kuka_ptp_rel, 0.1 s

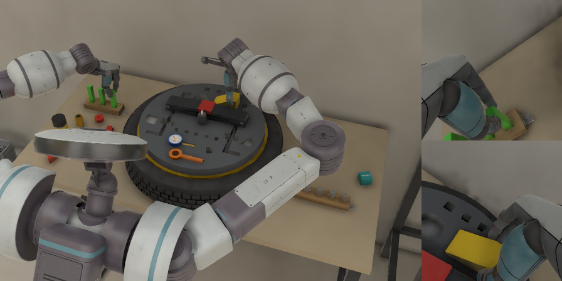R joints 140 39 -95 93 77 -75 54, 866 -131 207, -13 -1 -99, 99 3 -13, 58, tips 21 19 153, 29 97 155, 6 97 154. L joints 132 61 -96 97 69 -58 41, 860 362 105, 0 0 -100, -100 3 0, 2, tips 21 -40 153, 25 -73 155, 9 -54 89. Torso joints 259. Base. Camera -501 -511 1359, 68 23 -70, 32 -95 0

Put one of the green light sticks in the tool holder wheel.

R: PTP_REL {A1 0.87, A2 -0.03, A3 0.77, A4 -0.50, A5 0.95, A6 -1.18, A7 -0.80}
R: GRIP(57.7)
L: PTP_REL {A1 1.45, A2 -0.12, A3 0.14, A4 -0.20, A5 1.24, A6 -1.21, A7 -0.70}
L: GRIP(0.4)
